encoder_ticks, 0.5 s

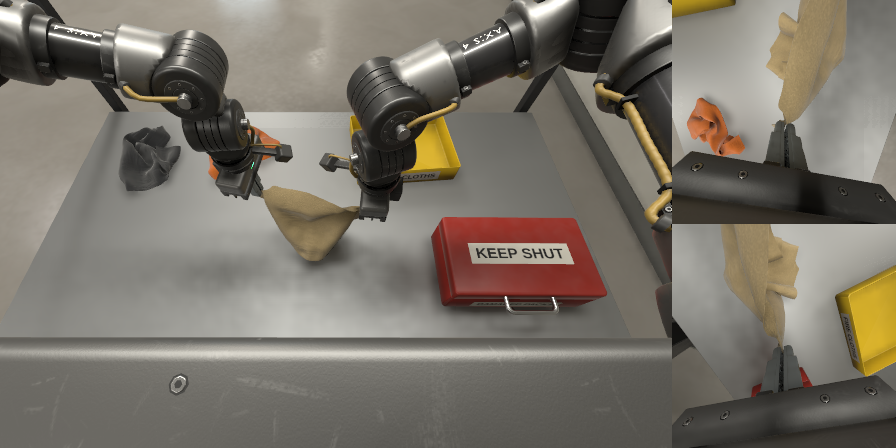R joints 98 6 -114 115 -70 -11 114, 447 -71 202, 17 -3 -99, 98 -12 17, 2. L joints 97 25 -112 115 -68 -12 75, 491 168 204, 16 -3 -99, -96 21 -17, 2. Torso joints 853. Base. Head 0 61. Camera 116 1 730, 48 0 -87, 0 -100 0
3165,2113,756,3354,1246,1927,3349,2,3148,2334,772,3351,1278,1916,2901,2,853,0,0,2048,2049,2742

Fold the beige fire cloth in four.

3286,2134,749,3374,1261,1935,3316,0,3236,2352,793,3402,1243,1891,3020,4,854,0,0,2048,2048,2742
